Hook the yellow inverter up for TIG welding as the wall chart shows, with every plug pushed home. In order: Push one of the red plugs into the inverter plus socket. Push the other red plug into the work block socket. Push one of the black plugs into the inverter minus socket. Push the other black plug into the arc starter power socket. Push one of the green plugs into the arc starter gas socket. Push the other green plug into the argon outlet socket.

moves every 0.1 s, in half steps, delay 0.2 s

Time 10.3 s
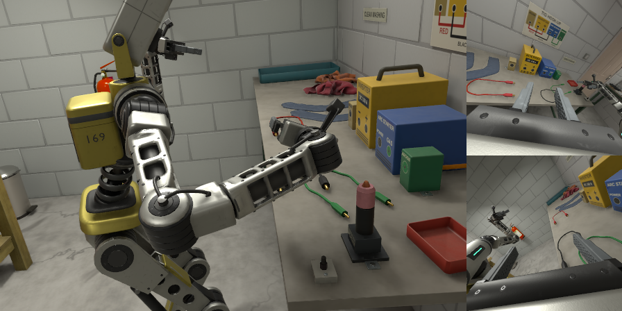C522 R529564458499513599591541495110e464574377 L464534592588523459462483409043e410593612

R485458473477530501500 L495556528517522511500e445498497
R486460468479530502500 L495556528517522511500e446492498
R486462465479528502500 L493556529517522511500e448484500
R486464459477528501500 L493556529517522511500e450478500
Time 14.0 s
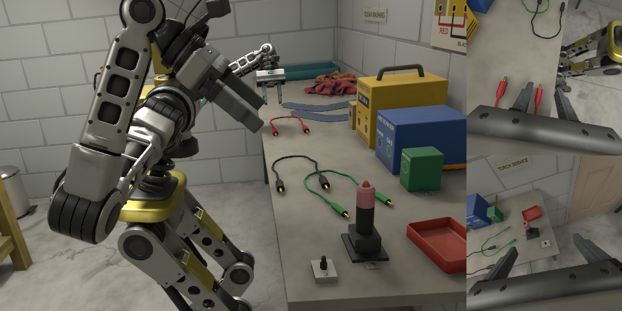C522 R505536386570571493490500400110e438560368 L530586594498579438400500502043e464570624

R501500502 L500500500
hold
hold
hold
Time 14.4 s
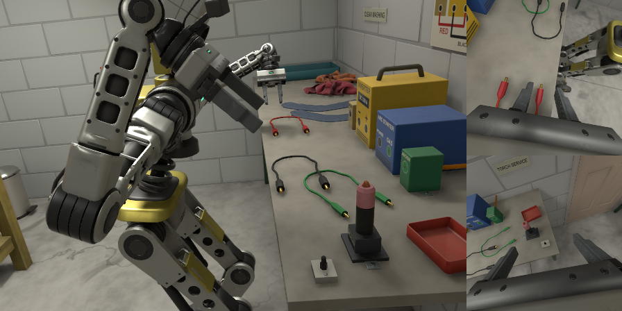C522 R505536386571571493490500400110e438560368 L529585595499579438400500501043e464570624

L498516501
L500534503e486504499
L500562506500498500500e477504498
L498580507e478512495
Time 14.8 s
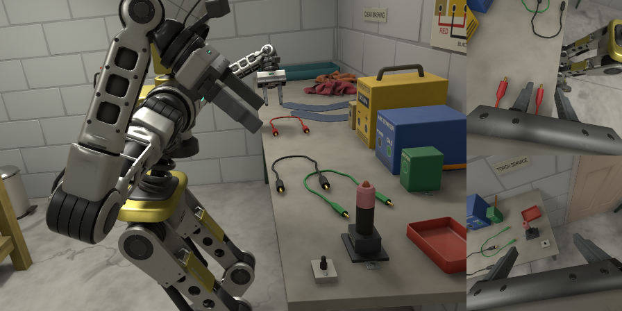C522 R505536386570571493490500400110e438560368 L529589595499578438400500502043e462571624

L498574504
L500554503
L501530502
L500512500
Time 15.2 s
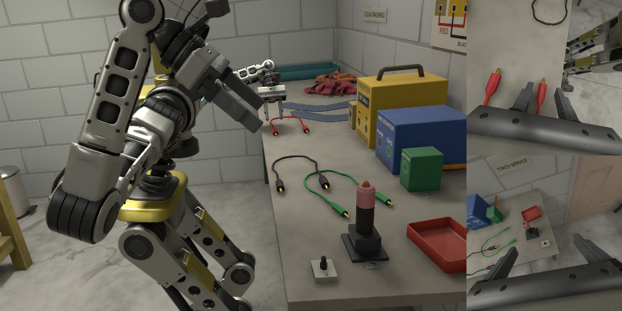C522 R505536386571571493490500400110e438560368 L529604596499578438400500501043e459573623

hold
L500500500
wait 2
L500506500
L500514497
